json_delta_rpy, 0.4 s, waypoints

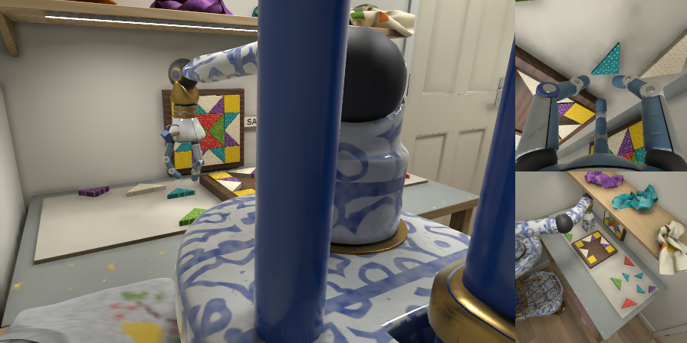R 616 20 65, 0 0 -100, 97 22 0, 39, tips 0 -28 147, 24 14 147, -24 14 147. Base. Camera -238 275 339, 84 -45 -29, -47 -88 2

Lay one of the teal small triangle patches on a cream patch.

{"arm": {"position": {"x": -0.5, "y": 27.6, "z": -5.5}, "rotation": {"roll": 0.4, "pitch": -0.2, "yaw": -11.6}, "grip": 0.28, "thumb": {"thumb_x": 0.0, "thumb_y": 0.6, "thumb_z": 0.0}, "index": {"index_x": 0.3, "index_y": 0.3, "index_z": -0.1}, "middle": {"middle_x": 0.1, "middle_y": -0.5, "middle_z": 0.0}}, "base": {"forward": 0.0, "left": 0.1, "turn_left": 0.0}}
